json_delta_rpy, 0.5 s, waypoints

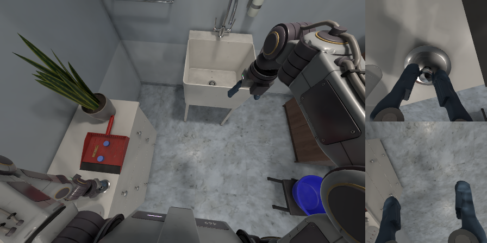R 467 -173 1239, 0 0 -100, 0 -100 0, 72. L 80 432 851, -8 3 -100, 74 -66 -8, 19. Base. Camera 216 6 1584, 36 4 -93, 11 -99 0

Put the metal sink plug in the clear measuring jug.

{"left": {"position": {"x": 5.8, "y": -1.4, "z": 78.2}, "rotation": {"roll": -0.2, "pitch": -0.6, "yaw": 0.2}, "grip": 0.15}, "base": {"forward": -0.1, "left": 0.3, "turn_left": 0.0}}
